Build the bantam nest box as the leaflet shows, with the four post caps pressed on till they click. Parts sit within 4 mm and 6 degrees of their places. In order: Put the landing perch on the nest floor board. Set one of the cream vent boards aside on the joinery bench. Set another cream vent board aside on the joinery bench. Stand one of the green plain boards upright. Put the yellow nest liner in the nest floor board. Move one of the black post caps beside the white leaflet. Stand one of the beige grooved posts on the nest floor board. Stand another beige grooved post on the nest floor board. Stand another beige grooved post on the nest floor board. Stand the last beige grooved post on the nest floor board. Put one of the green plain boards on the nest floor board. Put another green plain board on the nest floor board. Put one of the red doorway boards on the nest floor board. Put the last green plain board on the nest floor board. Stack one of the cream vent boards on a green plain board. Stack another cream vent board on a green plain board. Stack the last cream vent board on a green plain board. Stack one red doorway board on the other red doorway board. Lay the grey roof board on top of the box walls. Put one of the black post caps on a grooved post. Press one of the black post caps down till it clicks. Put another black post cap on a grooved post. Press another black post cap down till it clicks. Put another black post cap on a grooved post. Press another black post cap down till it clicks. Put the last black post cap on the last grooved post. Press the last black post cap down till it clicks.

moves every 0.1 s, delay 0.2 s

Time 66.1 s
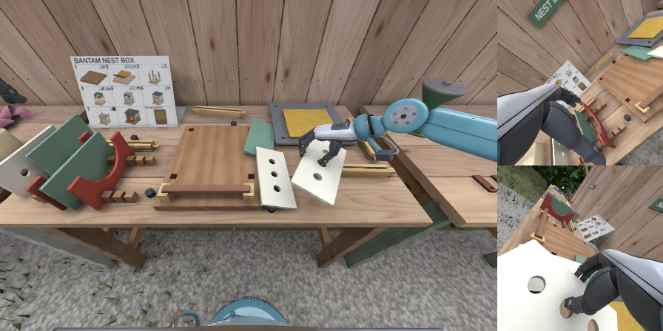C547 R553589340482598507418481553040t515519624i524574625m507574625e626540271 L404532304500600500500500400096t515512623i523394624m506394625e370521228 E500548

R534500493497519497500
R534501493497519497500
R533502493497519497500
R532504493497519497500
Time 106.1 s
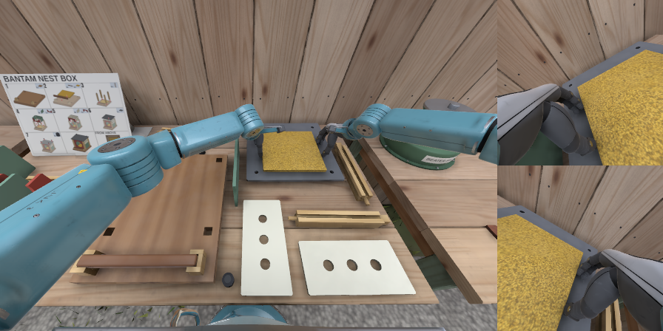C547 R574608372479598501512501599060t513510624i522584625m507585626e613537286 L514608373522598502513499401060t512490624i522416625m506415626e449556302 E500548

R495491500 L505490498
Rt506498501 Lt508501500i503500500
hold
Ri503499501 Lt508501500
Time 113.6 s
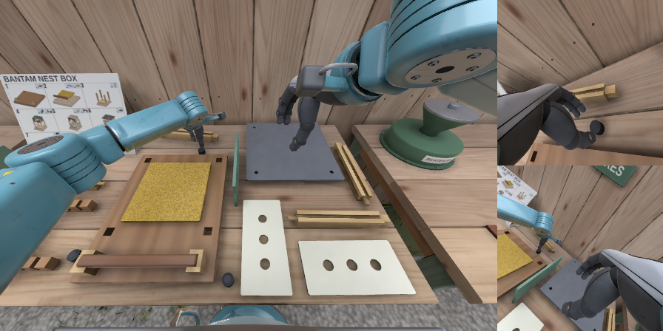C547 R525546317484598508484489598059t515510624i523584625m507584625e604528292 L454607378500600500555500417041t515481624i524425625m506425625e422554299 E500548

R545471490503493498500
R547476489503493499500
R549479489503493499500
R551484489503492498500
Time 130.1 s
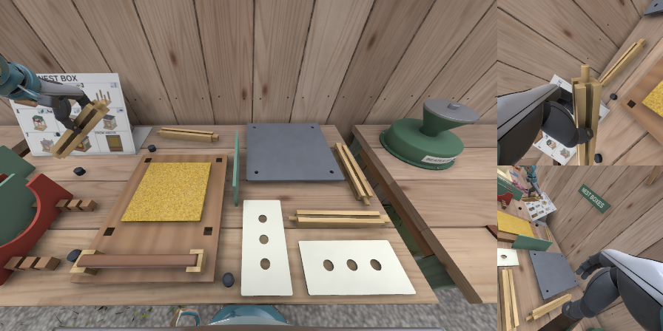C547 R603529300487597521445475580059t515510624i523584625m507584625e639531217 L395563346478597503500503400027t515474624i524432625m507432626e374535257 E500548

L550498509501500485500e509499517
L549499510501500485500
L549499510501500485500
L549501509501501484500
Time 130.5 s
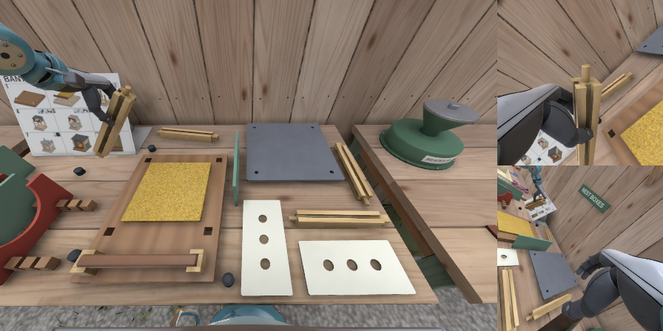C547 R603529300487597521445475580059t515510624i523584625m507584625e639531217 L416561350499600504501504400027t515474624i524432625m507432626e378535266 E500548

L549501509501501483500
L549500509501500483500
L548500509501500483500t503476492i498513496e512506515
L547500509502500482500
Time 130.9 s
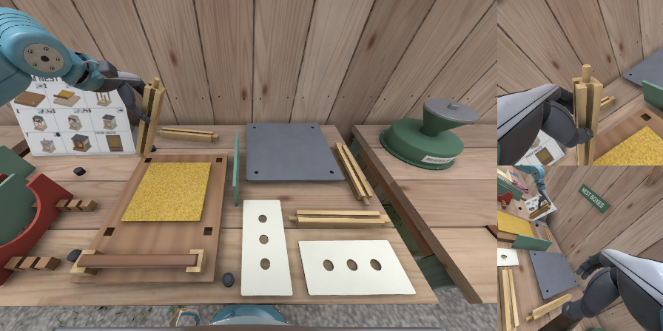C547 R603529300487597521445475580059t515510624i523584625m507584625e639531217 L438561354522597506502505400027t515474624i524432625m507432626e383537273 E500548

L544501509502500481500
L542503508501500482500t503474492i498514496
L538505507501500483500t504473491m499515494
L534509506501500485500
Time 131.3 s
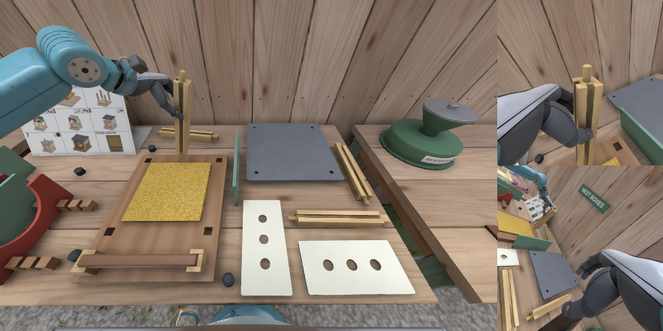C547 R603529300487597521445475580059t515510624i523584625m507584625e639531217 L458561358546588508504507400027t515475624i524432625m507432625e388541279 E500548

L523514504501500489500
L513517502501500494500
L504511501
L501504500500500499500
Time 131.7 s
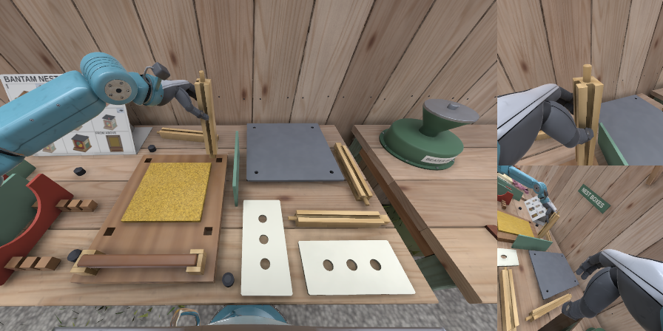C547 R603529300487597521445475580059t515510624i523584625m507584625e639531217 L473564361564577508505507400027t515474624i524432625m507432625e392548283 E500548

L500500500
hold
hold
L499503501500501499500
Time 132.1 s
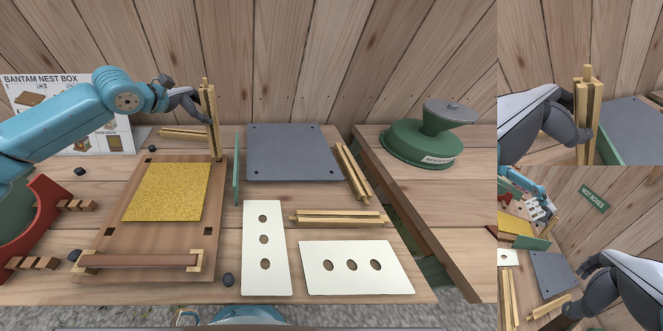C547 R603529300487597521445475580059t515510624i523584625m507584625e639531217 L474567361565575508505507400027t515474624i524432625m507432625e393550283 E500548

L499507501500501498500
L499507501e497501498
L500504500501500499500
L500504500
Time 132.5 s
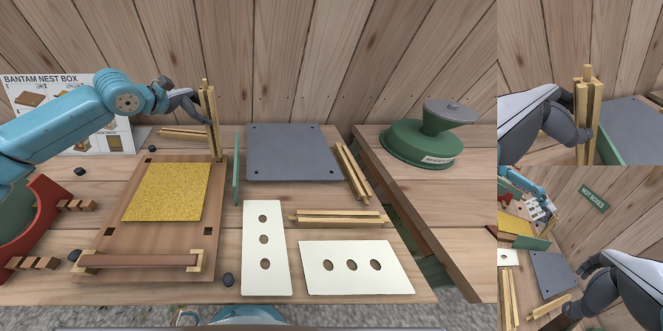C547 R603529300487597521445475580059t515510624i523584625m507584625e639531217 L474569361567574508504506400027t515474624i524432625m507432625e392551282 E500548

L500504500500500500500
L499503500
hold
hold
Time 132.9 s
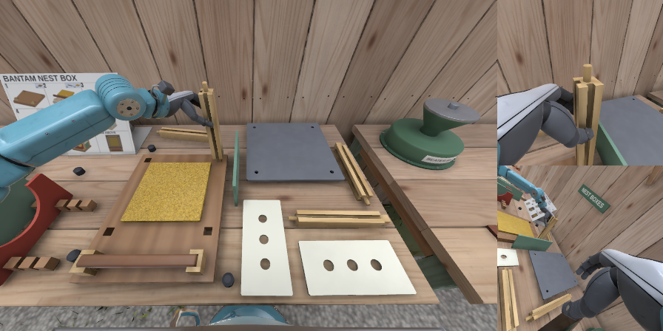C547 R603528300487597521445475580059t515510624i523584625m507584625e639531217 L474570361567574508505507400027t515474624i524432625m507432625e392551282 E500548

hold
L501505499
L501511499
L501514499
L500511500
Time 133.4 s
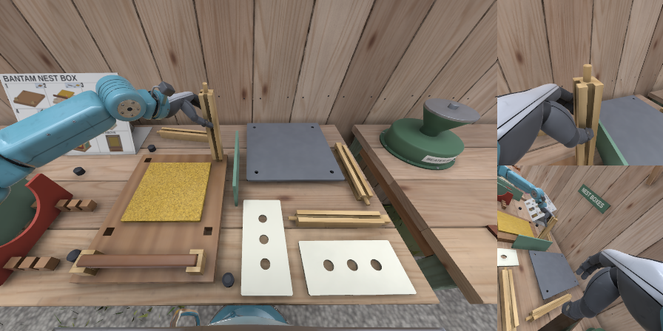C547 R603528300487597521445475580059t515510624i523584625m507584625e639531217 L474571361567574508505507400027t515474624i524432625m507432625e392551282 E500548

L500506500
hold
L500501500
hold
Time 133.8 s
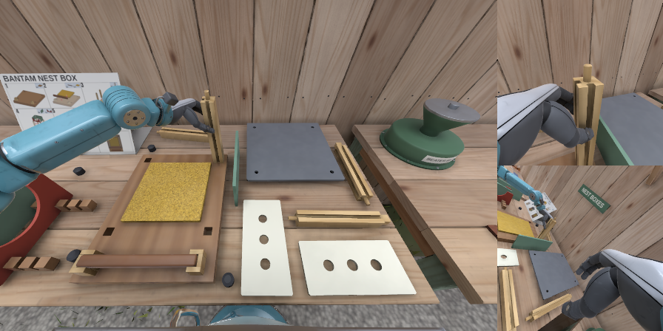C547 R603528300487597521445475580059t515510624i523584625m507584625e639531217 L474576361567574508504507400027t515474624i524432625m507432625e392553281 E500548

hold
R499509503501497498500t500499500 Lt501486496i499507498m499508497
R498521507503493496500 Lt499500500i500501500m500501500
R497533511504489494500 Lt500501500i500499500m500499500
R496541513505486493500 Lt500501500i500498500m500498500
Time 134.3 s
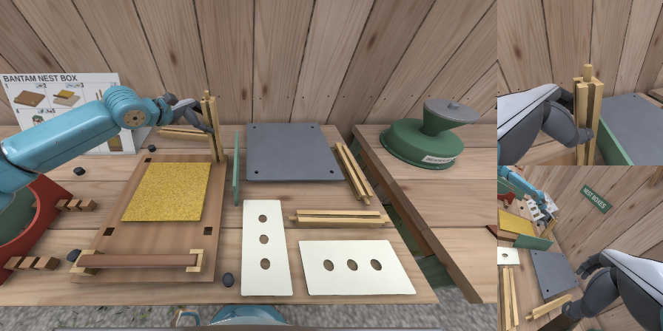C547 R603531301488597521442475578059t515510624i523584625m507584625e639531217 L474576361567574508504507400028t515475624i524432625m507432625e392553281 E500548

R496546515506485492500 Lt500501500i500498500m500498500
R496548515507484491500 L499500500t500502500i500497500m500498500
R496548515507484491500 L493493499t500508500i500492500m500492500
R495548515507484491500 L486485497501501501500t500509500i500492500m500491499
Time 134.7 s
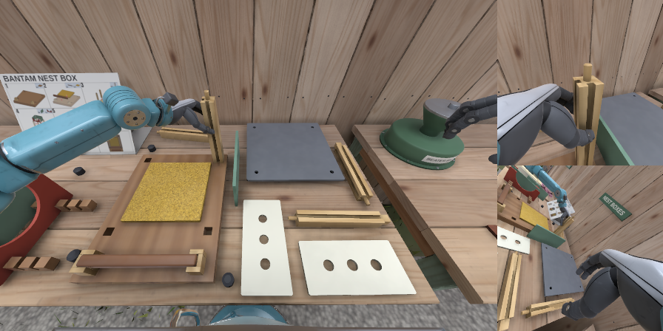C547 R602548307493596527426477563060t515509624i523584625m507584625e638532215 L474576361567574508504507400033t515478624i524429625m507429626e392554281 E500548

R495547515507484491500 L478478491502502502500t500506500
R495547515506484491500 L472474485502503504500m500497500
R496548515506484491500 L468474478503505507500
R497548515507484491500 L467476472505507509500
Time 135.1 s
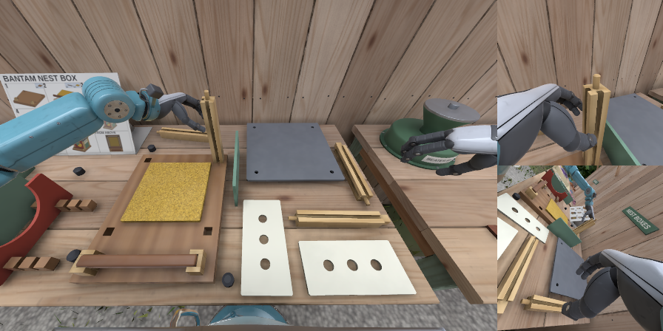C547 R600568313498594535411482542060t515509624i523584625m507584625e639533219 L467569358566575508503509400050t515485624i524421625m507421625e388551278 E500548

R496547515507484491500 L467477468506508510500
R496547515506485491500 L466477467506508510500
R497547515506486492500 L466478468505508510500
R497544515506487493500 L467478468505508511500
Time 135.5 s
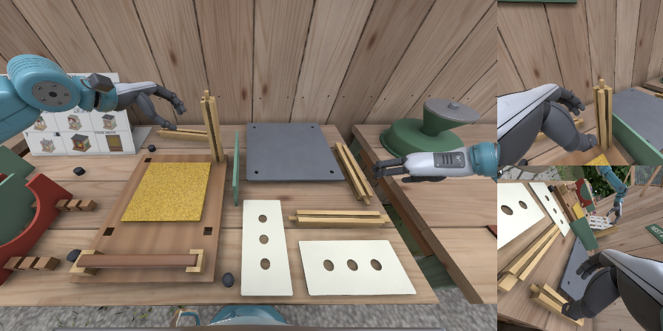C547 R598588320500590543402491519060t515509624i523584625m507584625e640536228 L453559347556582509492516402050t515486624i524421625m507420625e379544267 E500548

R498536514504491495500 L467478467505508511500
R499525511502495497500 L466477467505508510500
R500513506 L466478467505508510500
L466478467505508511500
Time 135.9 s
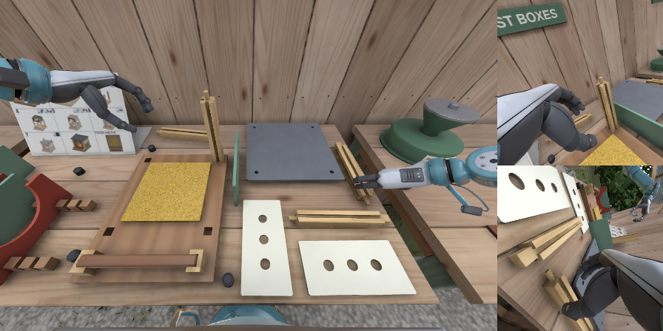C547 R597605326500587549400499502060t515509624i523584625m507584625e639540239 L439550333544589510478521405050t515486624i524421625m507420625e372538252 E500548

L467478467505508511500
L467478468505508510500
R500500500 L466478468506508510500
L466478467506508510500
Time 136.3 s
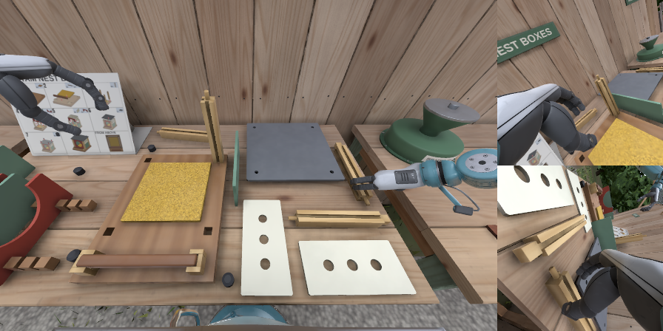C547 R597607327500587550400500501060t515509624i523584625m507584625e639542241 L424541319531594513464524410050t515486624i524421625m507420625e368534237 E500548

L468479468505507510500
L470481470504507510500e501501480
L476484477503506508500
L482489484502504505500
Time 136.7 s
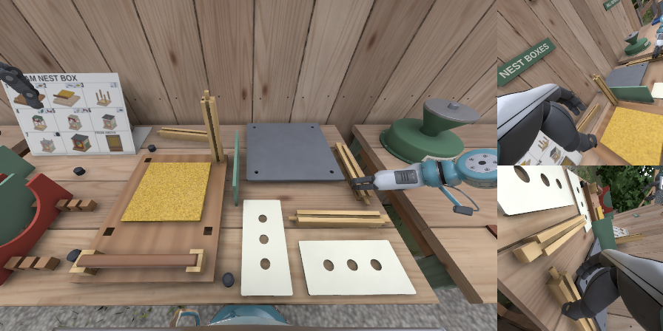C547 R597607327501587550400500502060t515509624i523584625m507584625e639542241 L410532306519596518451526417050t515486624i524421625m507420625e368531222 E500548

L491495492501502503500
hold
L500500500
hold
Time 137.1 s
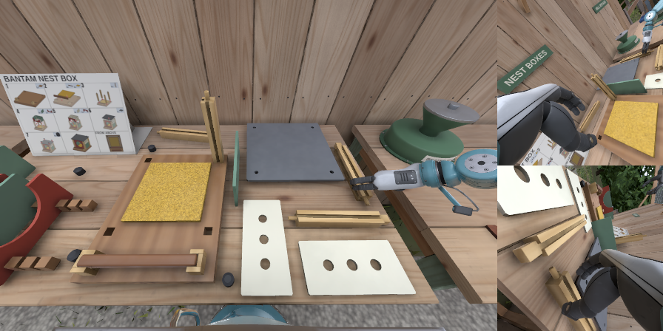C547 R597608327501587550400500502060t515509624i523584625m507584625e639542241 L404529300514597521445525420050t515486624i524421625m507420625e369532218 E500548

hold
R500505504
R500510508
R500515509
R500516509501499499500
R500514508
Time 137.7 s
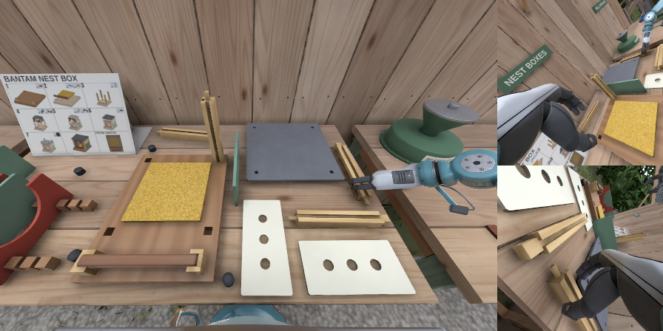C547 R597610329501587550400500502060t515509624i523584625m507584625e638543243 L404529300514597520445525420050t515486624i524421625m507420625e369532218 E500548

R500511507500500500500
R500507504
hold
hold
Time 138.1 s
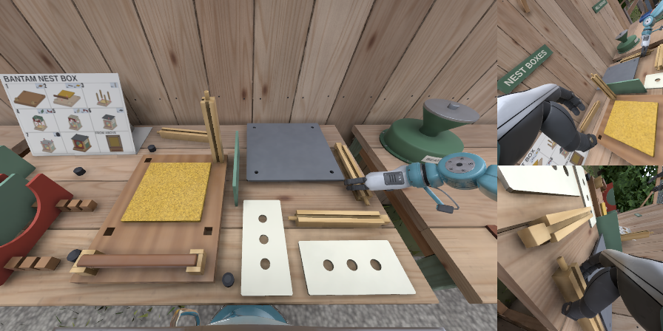C547 R597615332501586550400500501060t515509624i523584625m507584625e637546247 L404529300514597520445525420050t515486624i524421625m507420625e369532218 E500548

Rt500503500i500497500m500497500
Rt500509500i500491500m500491500
Rt500512500i500488500m500488500
Rt500511500i500488500m500488500
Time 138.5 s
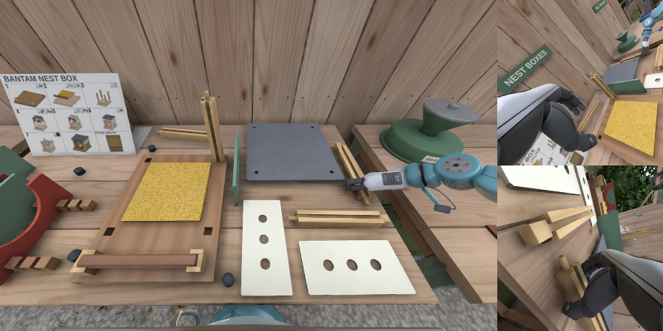C547 R597616333501587550400500501057t515511624i523582625m507582625e637546248 L404529300514597520445525420050t515486624i524421625m507420625e369532218 E500548

Rt500510500i500490500m500489500
Rt500508500i500496500m500494500
Rt500506499m500497499
Rt502524493i499489497m499489495
